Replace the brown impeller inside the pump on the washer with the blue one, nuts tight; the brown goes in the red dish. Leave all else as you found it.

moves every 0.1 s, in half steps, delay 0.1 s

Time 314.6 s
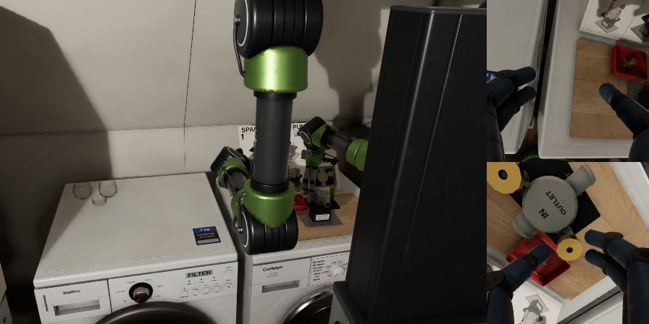C523 R567658564499600493476493403035t500473645i512526647m488526647e602592473 L508646539497574567595481526067t500543646i512459646m488458647e514604413

hold
hold
hold
hold
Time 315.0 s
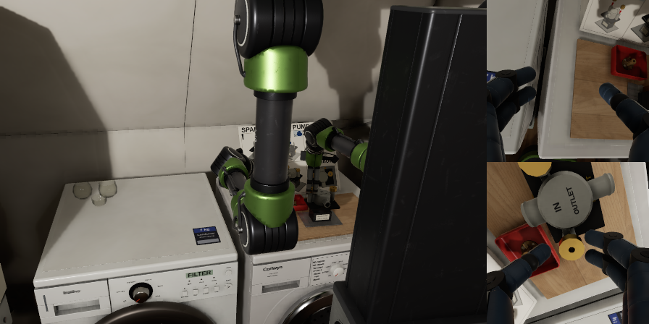C523 R567658564500600495491495401035t500473645i512526647m488526647e603593472 L508646539497574567595481526067t500543646i512459646m488458647e514604413

hold
Rt500504500i500495500m500496500
Ri500494500m500495500
Rt500504500m500495500
Rt500504500i500494500m500495500
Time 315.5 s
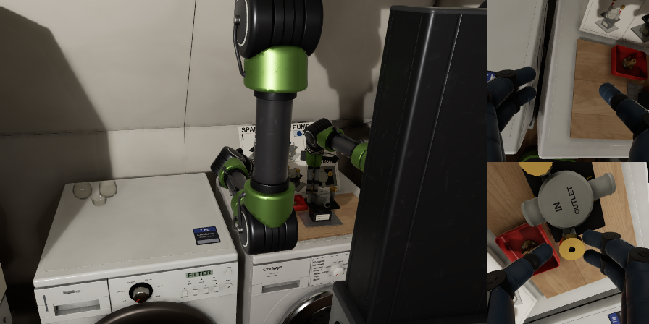C523 R567658564500600495492495400028t500477645i512522647m488522647e603593472 L508646539497574567595481526067t500543645i512459646m488458647e514604413

Rt500504500i500499499m500495500
Rt500504500i500500499
Rt500502499i500496498m500498499
Rt500505498i500492498m500495498
